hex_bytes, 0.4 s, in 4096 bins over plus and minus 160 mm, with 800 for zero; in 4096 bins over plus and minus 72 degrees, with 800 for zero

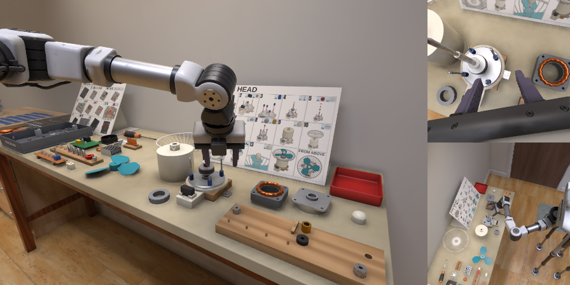R 13 232 541, 4 87 50, 100 -1 -7, 58. Base. Camera 1140, -1 32 95, 100 3 0

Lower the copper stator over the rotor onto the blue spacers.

7929C083F8DC7FF681672800800800
